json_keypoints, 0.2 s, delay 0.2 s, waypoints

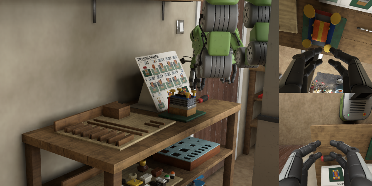R 332 -505 135, 0 0 -100, 0 100 0, 22, tips 18 -19 147, 18 19 147, -18 19 147, -18 -19 146. L 350 -186 146, 0 1 -100, 19 -98 -1, 18, tips 19 18 146, 18 -16 146, -18 -16 146, -18 16 146. Base. Camera -513 1476 536, 57 -79 -22, -81 -59 2
{"right": {"points": [332.1, -504.4, 254.9, 331.9, -525.6, 134.9, 332.0, -483.4, 134.9], "thumb": [18.3, -19.1, 146.7], "index": [18.4, 19.2, 146.5], "middle": [-18.4, 19.0, 146.9], "ring": [-18.4, -18.8, 146.4]}, "left": {"points": [350.5, -186.9, 266.3, 353.5, -204.9, 146.2, 346.2, -167.7, 146.4], "thumb": [18.7, 17.5, 146.3], "index": [18.4, -16.3, 145.7], "middle": [-18.4, -16.0, 145.9], "ring": [-18.4, 16.1, 146.1]}, "base": [0.0, 0.0, 0.000]}

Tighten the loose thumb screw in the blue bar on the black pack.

{"right": {"points": [331.9, -504.6, 254.9, 331.7, -525.7, 134.8, 331.9, -482.6, 135.0], "thumb": [18.3, -19.9, 146.3], "index": [18.4, 19.4, 146.3], "middle": [-18.4, 19.1, 146.6], "ring": [-18.4, -19.9, 146.6]}, "left": {"points": [350.3, -185.2, 267.0, 363.1, -201.3, 146.9, 335.8, -168.4, 147.2], "thumb": [18.7, 19.8, 146.4], "index": [18.4, -19.4, 146.3], "middle": [-18.4, -19.6, 146.4], "ring": [-18.4, 19.5, 146.5]}, "base": [0.0, -0.3, 0.000]}
